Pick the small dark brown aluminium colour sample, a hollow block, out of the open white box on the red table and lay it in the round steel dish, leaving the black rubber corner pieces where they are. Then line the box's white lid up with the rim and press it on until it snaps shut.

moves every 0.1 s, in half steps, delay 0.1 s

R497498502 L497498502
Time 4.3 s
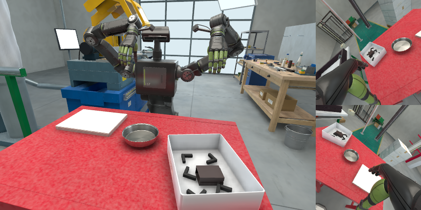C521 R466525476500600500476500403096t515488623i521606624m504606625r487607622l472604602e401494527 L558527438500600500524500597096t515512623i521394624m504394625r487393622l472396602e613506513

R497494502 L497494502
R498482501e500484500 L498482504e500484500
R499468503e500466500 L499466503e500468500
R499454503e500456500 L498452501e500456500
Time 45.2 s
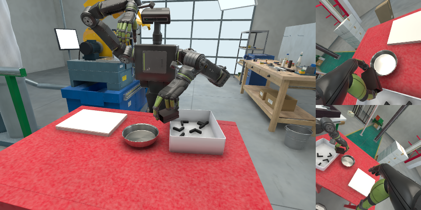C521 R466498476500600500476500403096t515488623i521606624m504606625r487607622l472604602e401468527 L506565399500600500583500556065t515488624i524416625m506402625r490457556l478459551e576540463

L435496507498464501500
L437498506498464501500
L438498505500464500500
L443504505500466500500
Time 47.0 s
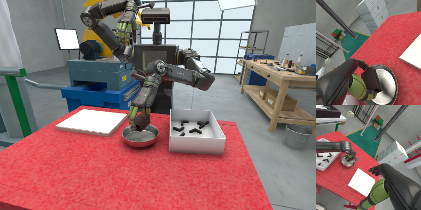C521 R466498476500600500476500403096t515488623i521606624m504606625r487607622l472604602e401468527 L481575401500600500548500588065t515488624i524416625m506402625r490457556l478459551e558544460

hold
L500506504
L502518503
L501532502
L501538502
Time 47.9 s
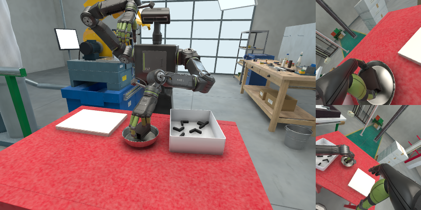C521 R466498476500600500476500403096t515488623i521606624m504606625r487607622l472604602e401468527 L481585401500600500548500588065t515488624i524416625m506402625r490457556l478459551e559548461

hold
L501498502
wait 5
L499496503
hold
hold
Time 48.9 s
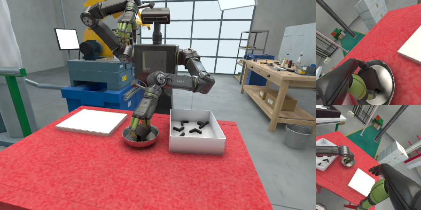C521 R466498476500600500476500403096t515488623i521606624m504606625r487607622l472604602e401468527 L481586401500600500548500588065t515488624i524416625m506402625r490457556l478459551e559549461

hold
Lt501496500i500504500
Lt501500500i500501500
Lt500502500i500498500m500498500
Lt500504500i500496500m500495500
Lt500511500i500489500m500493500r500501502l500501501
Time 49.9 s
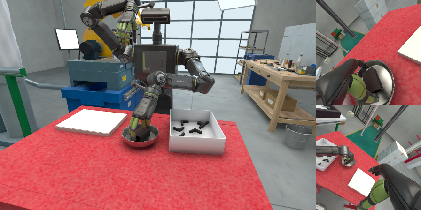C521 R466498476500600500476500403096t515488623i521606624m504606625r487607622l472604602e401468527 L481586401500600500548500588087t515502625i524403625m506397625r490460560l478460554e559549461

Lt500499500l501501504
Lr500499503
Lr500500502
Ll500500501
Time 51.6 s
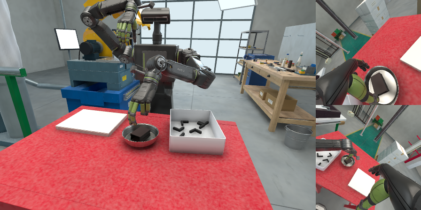C521 R466498476500600500476500403096t515488623i521606624m504606625r487607622l472604602e401468527 L481570401500600500548500588082t515503625i523403625m506408625r490460566l478461560e558542459

Lt500507498i494494498m501533459
Lm501513472
hold
Lm500501494
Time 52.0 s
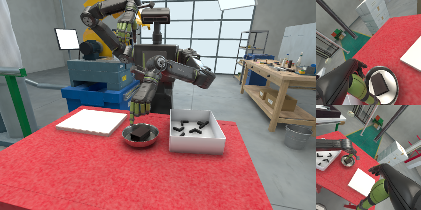C521 R466498476500600500476500403096t515488623i521606624m504606625r487607622l472604602e401468527 L481570401500600500548500588070t515511623i516397624m506456582r490460566l478461560e558542459

Lm500500496
hold
hold
hold
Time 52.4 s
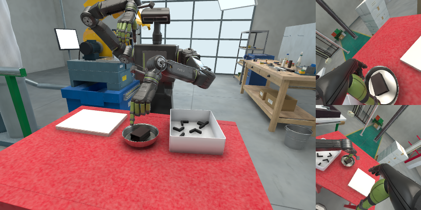C521 R466498476500600500476500403096t515488623i521606624m504606625r487607622l472604602e401468527 L481570401500600500548500588070t515512623i515397625m506456575r490460566l478461560e558542459

L513498506501502502500t500482502i500512501
L528496512502504503500
L543496519503506505500t500485501i500512500
L552496523505508504500t500489500i500509500
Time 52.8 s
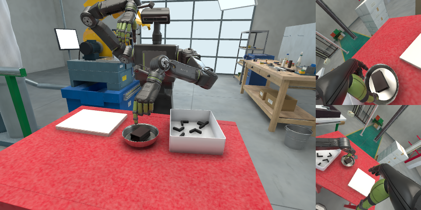C521 R466498476500600500476500403096t515488623i521606624m504606625r487607622l472604602e401468527 L485570402498600501549500587049t515496625i515409626m506456575r490460566l478461560e561542460

L559496522506510506500t500487500i500511500
L557496523506510506500t500487500i500511500
L557496523504510507500t500490500i500510500
L555496524504510507500t500492500i500512500e559500522
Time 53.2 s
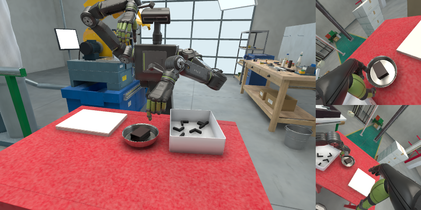C521 R466498476500600500476500403096t515488623i521606624m504606625r487607622l472604602e401468527 L497570407494600505555499583028t515482625i515422626m506456575r490460566l478461560e574545463

L555496524506510506500i500508500
L557494523506510506500t501493498i501509498m500500499l501500499
L557496523506510506500t500497500i499504500l501500500
L555496524506510506500t500494498i500508498l500500499
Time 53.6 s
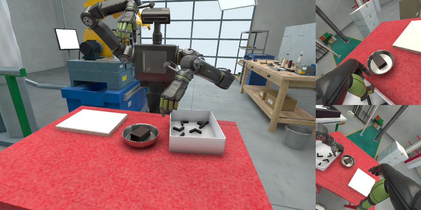C521 R466498476500600500476500403096t515488623i521606624m504606625r487607622l472604602e401468527 L509569411489599509561500579014t515473624i516433625m506456574r490460566l479461559e587545468

L555496524505510504500t501485496i502517495m500500497r500500497l500499498
L554496522503508505500t500498499i500503499m500500501r500500501l500499500
L546504520503508505500t501494499i501505499m500500499r500500499l500500499
L534510515505506504500t499509503i498489503m500500502r500500502l500500501
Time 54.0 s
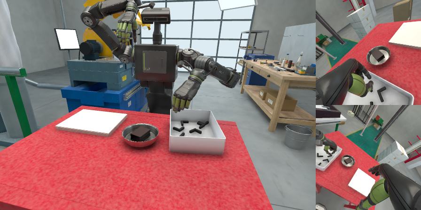C521 R466498476500600500476500403096t515488623i521606624m504606625r487607622l472604602e401468527 L521569416486598512567500575001t515466622i516443623m506457573r490460565l479461558e597545475

L516512512504504502500l500500501
L503512505
L498506504
hold
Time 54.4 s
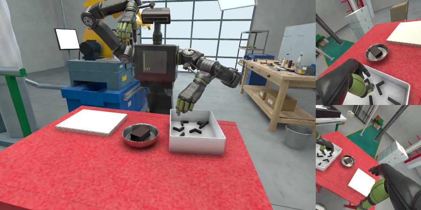C521 R466498476500600500476500403096t515488623i521606624m504606625r487607622l472604602e401468527 L525572418485598515569500573012t515472624i515434625m506456574r490460566l478461559e601546478

hold
hold
L495510503
L491524505497498499500
L489540509
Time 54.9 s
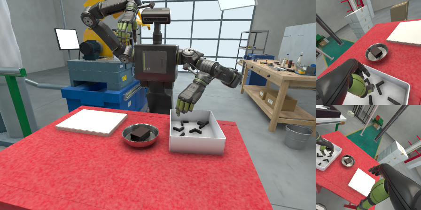C521 R466498476500600500476500403096t515488623i521606624m504606625r487607622l472604602e401468527 L525573418485598515568500573013t515473625i515434625m506456574r490460566l478461559e601547479

L487548510500496500500
L487554510500498500500
L490552510
L492544509
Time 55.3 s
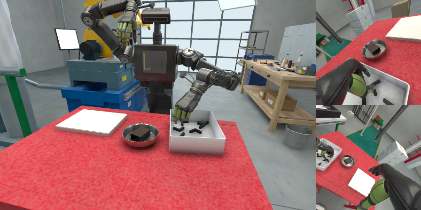C521 R466498476500600500476500403096t515488623i521606624m504606625r487607622l472604602e401468527 L522584419485598514567500574013t515473625i515434625m506456574r490460566l478461559e601551480

L492534507
L496522505
L498512504
L498504504
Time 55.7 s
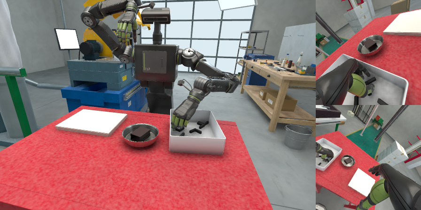C521 R466498476500600500476500403096t515488623i521606624m504606625r487607622l472604602e401468527 L521592420485598514567500574013t515473625i515434625m506456574r490460566l478461559e601554482

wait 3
Lt501500500
L497500502
hold
hold
Lt501499500
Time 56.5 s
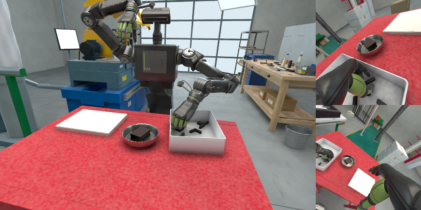C521 R466498476500600500476500403096t515488623i521606624m504606625r487607622l472604602e401468527 L521593420485598514567500574013t515473624i515434625m506456574r490460566l478461559e601554482

hold
Lt500494500i500504500
hold
Li500504500
Lt500495500i501504500
Lt500495500i501504500
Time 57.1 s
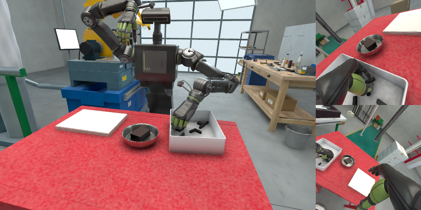C521 R466498476500600500476500403096t515488623i521606624m504606625r487607622l472604602e401468527 L521593421485598514567500574006t515468625i515438625m506456574r490460566l478461559e600554482

Lt500495500i501504500
L499500503t500494499i500504500
Lt500494499i500504500
Lt500496499i500503499
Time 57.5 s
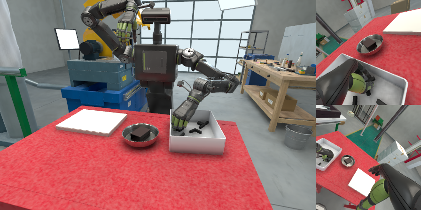C521 R466498476500600500476500403096t515488623i521606624m504606625r487607622l472604602e401468527 L521593421485598514567500574000t515464625i516442626m506456574r490460566l478461559e600554482

Lt500492497i501507497m500500498r500500498l501500499
Lt501488496i502511496m500500497r500500497l501500497
Lm500500497r500500497
Lm500500497r500500497l501500497
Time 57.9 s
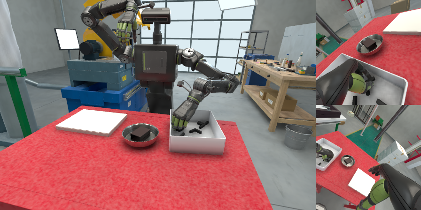C521 R466498476500600500476500403096t515488623i521606624m504606625r487607622l472604602e401468527 L521593421485598514567500574000t515463624i516443625m506456572r490460564l479461557e601554482

Lm500500497r500500497
Lm500500497r500500497l500500498
Lm500500497r500500497l500500498
hold
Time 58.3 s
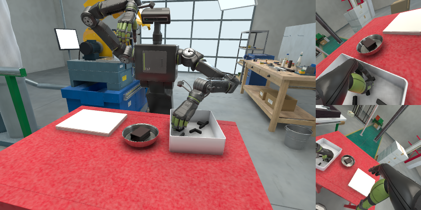C521 R466498476500600500476500403096t515488623i521606624m504606625r487607622l472604602e401468527 L521593421485598514567500574000t515463624i517443625m506456568r490460560l479460555e601554482

L499498503m500500497r500499497l500499498
L500490500
L501480497i501511496m500500497l500499498
L503470485500502500500t501492497i501507497r500499499l500499499
L503468468500506500500t500495498i500504498m500499499r500498500
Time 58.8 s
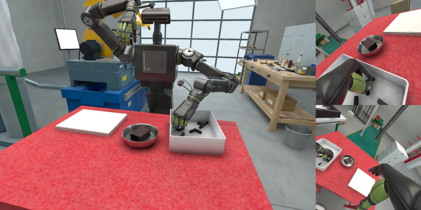C521 R466498476500600500476500403096t515488623i521606624m504606625r487607622l472604602e401468527 L521591420485598514567500574000t515463624i516443625m506456565r490459557l478459552e601554481

L503478445500510500500m500500501l500500501
L502490427500514500500t500495499m500500502r500500502
L500494419500516500500i501506499l501501502
L501496421500516500500t501493498i501507498l501500501
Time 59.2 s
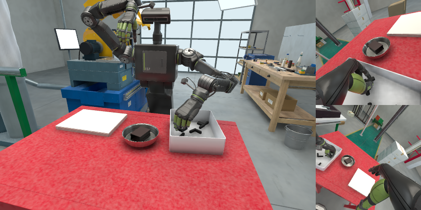C521 R466498476500600500476500403096t515488623i521606624m504606625r487607622l472604602e401468527 L522587408486598515572500569000t515463624i516442625m506456565r490458558l478459552e593552475

L501500428498514501500t501492498i501508498m500500499r499499499
L501504437497512499500t501491497i501509497r499499498l500499499
L501514465497508499500t502490497i502510497m500499498l500499498
L501522490t502489496i502511496r500499498
